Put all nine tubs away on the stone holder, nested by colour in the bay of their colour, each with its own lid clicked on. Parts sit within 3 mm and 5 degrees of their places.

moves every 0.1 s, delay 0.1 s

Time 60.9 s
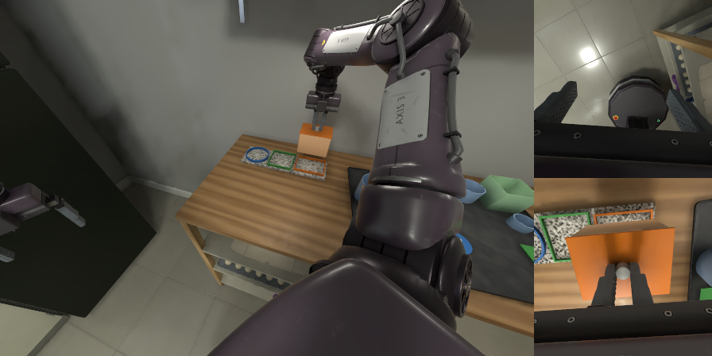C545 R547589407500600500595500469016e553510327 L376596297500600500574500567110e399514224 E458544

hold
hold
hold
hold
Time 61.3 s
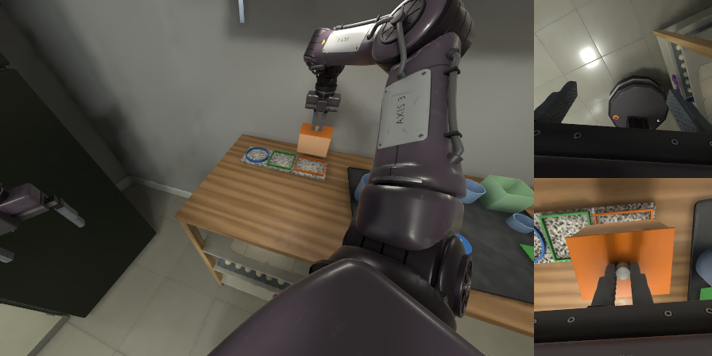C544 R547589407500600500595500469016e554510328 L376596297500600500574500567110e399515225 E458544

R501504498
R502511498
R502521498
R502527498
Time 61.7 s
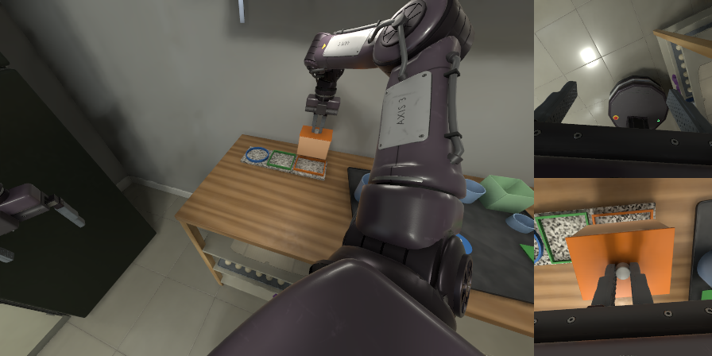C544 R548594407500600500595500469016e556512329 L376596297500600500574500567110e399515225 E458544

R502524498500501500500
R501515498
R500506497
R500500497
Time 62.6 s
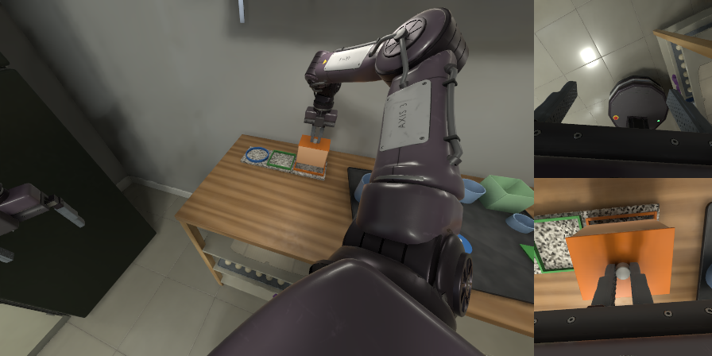C544 R548603407500600500595500468016e558516330 L376596297500600500574500567110e399515224 E458544

R500515498
R500516498
R500512498
R500506498
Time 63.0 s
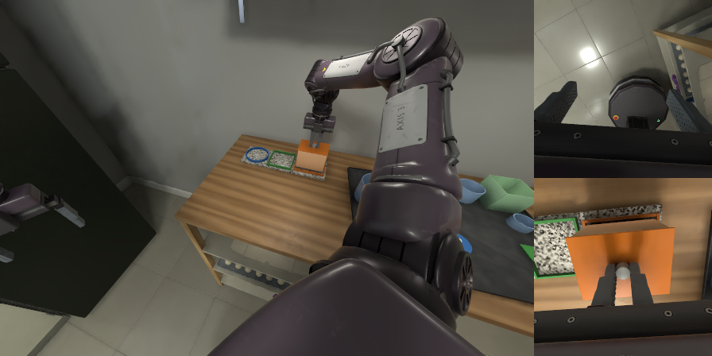C545 R548610407500600500595500468016e559519332 L376596297500600500574500567110e399515224 E458544

R500501497
hold
hold
hold
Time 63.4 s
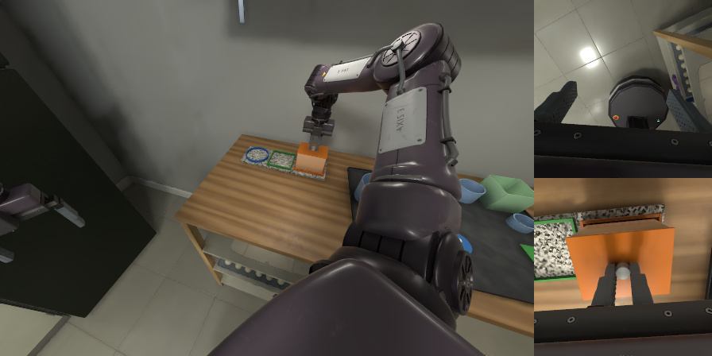C544 R548612407500600500595500468016e560520332 L376596297500600500574500567110e399515224 E458544

R501498499
R501499499
R500500498
R500500498
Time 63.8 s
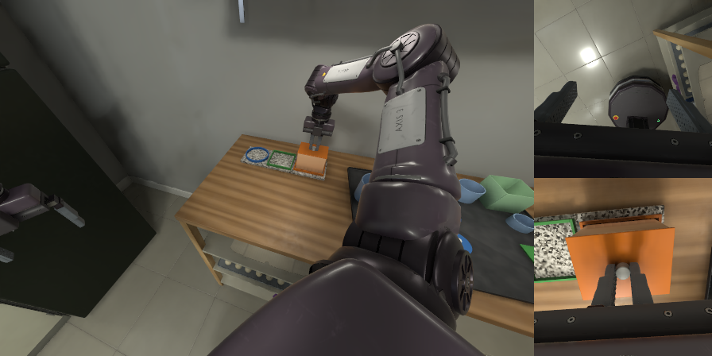C545 R549613407500600500595500468016e560520332 L376596297500600500574500567110e399515224 E458544

R500500498
R500500498501500500510
hold
hold
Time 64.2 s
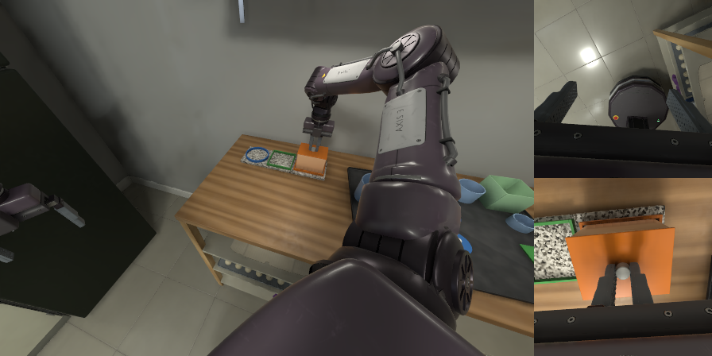C544 R549613408500600500595500468018e560520332 L376596297500600500574500567110e399515225 E458544

hold
hold
hold
R500488497
R501478494500501500510
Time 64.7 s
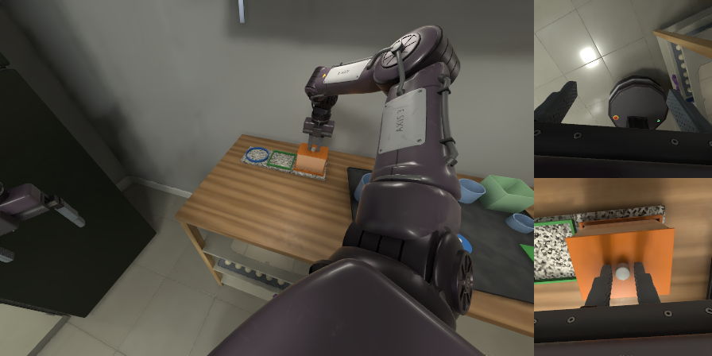C544 R549613407500600500595500468026e560519332 L376596297500600500574500567110e399515225 E458544

R503473481500505500500
R506475465500508500500
R509483453500511500500
R510493446499513500500e541495470
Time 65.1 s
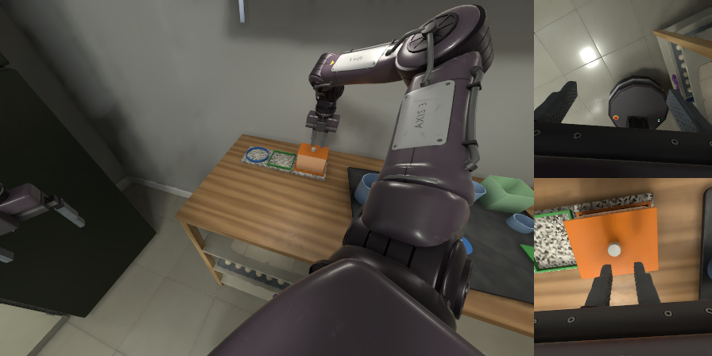C544 R551602398500600501592500460034e572513322 L376596297500600500574500567110e400515224 E458544

R510501444499514500500e537496468
R509505446500514500500e533499467
R508508451500513500500
R507510458499511500500
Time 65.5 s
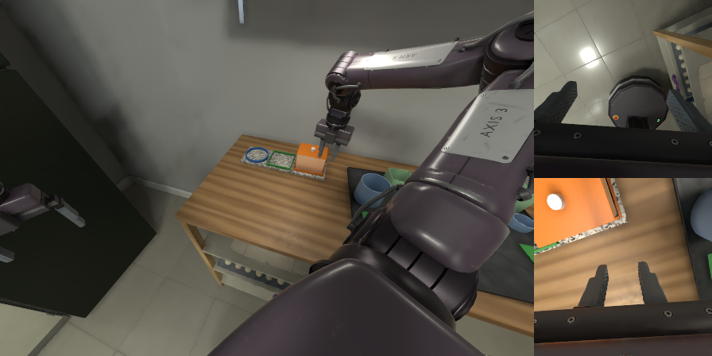C544 R554603375499600501582501442036e588513307 L376596297500600500574500567110e399515225 E458544

R505511470499507500500
R503510482499504500500
R502505491
hold
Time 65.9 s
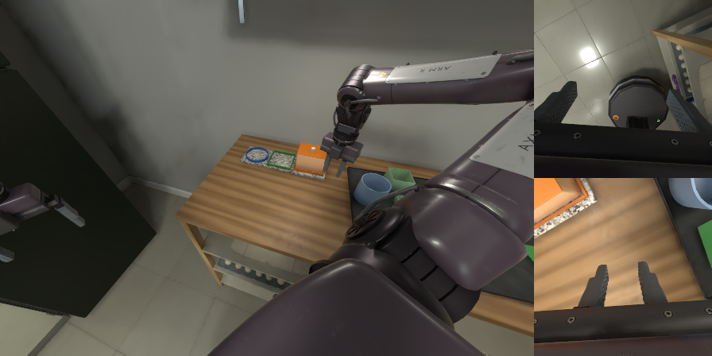C544 R556608365499600500576501435036e592514302 L376596297500600500574500567110e399515226 E458544

R500499498
hold
R500499498 B499500500
B493497497
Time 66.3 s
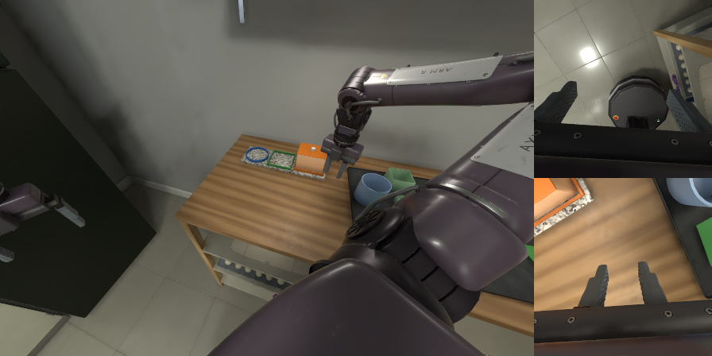C544 R556608364499600500576500435036e592514302 L376596297500600500574500567110e399515225 E458544

B482492493
B470487488
B459483484
B450479481
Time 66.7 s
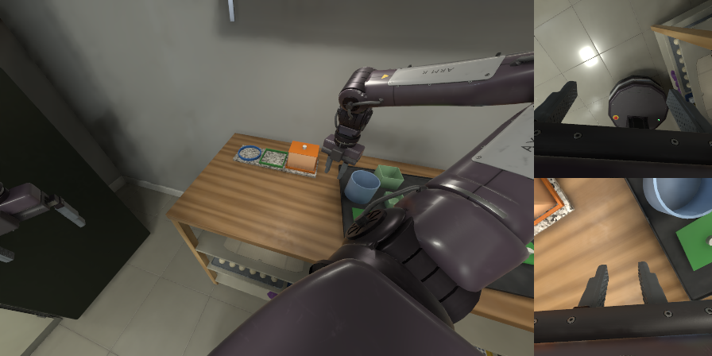C545 R558608363500600500576500435036e594514300 L377596297500600500574500567110e401514224 E458544

B445477479
B444477478
B446478479
B450479481
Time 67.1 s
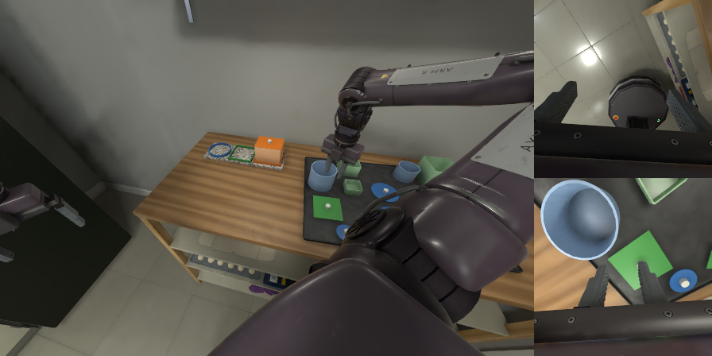C544 R556608364499600500576501435036e591514302 L376596297500600500574500567110e398515225 E458544

B457482484
B467486487
B479491491
R497499499500500499500 B491496496
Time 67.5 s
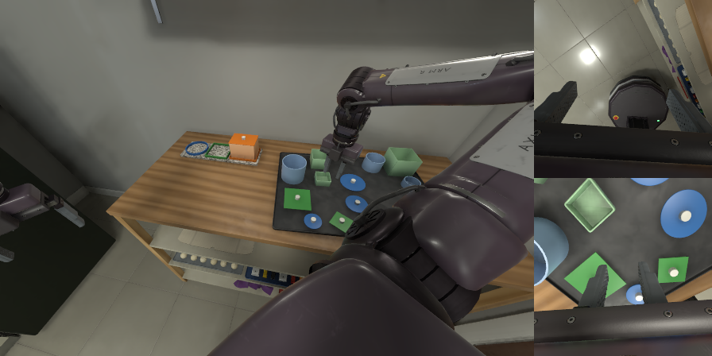C544 R555608365499600500576501435036e590514303 L375596297499600500574501567110e397515226 E458544

hold
R497499500
hold
hold
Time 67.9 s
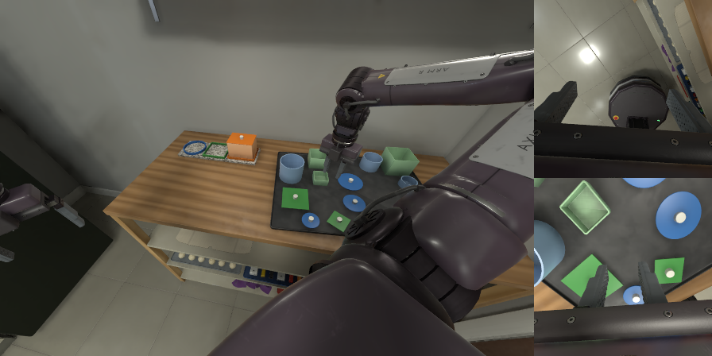C544 R556608364500600500576499435036e593514302 L376597297500600500574500567110e400515225 E458544

hold
hold
hold
hold
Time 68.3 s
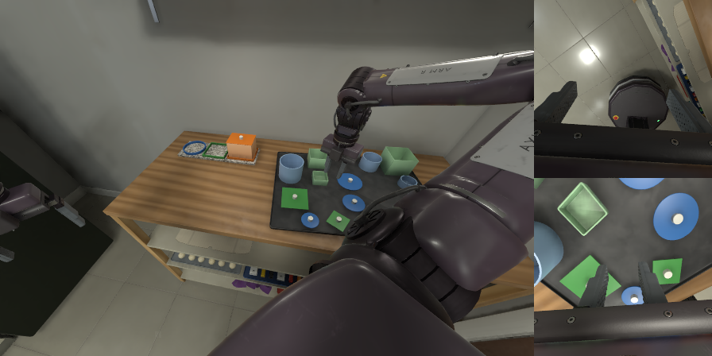C544 R556608364500600500576500435036e592514302 L376596297500600500574500567110e399515225 E458544

hold
R501494492
R503491483
R505501472
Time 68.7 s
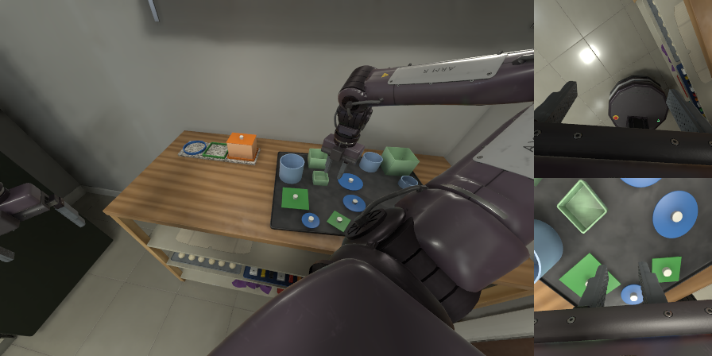C544 R557607362500600500576500435036e593513301 L376596297500600500574500567110e399515225 E458544

R506514463
R507523459
R507527459
R506527464
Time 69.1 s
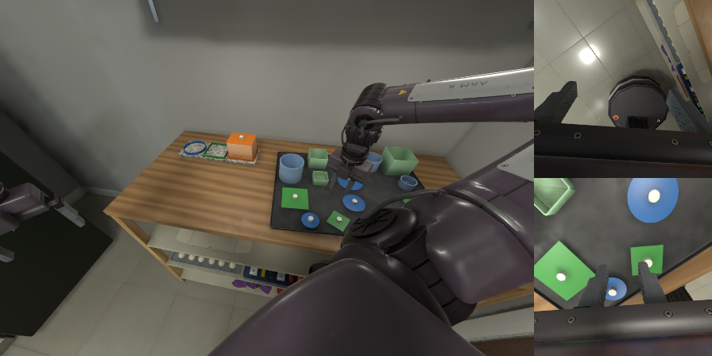C544 R560616345500600500576500435036e598513288 L376596297500600500574500567110e399515226 E458544

R504525470
R503520479
R502513488
R501506494
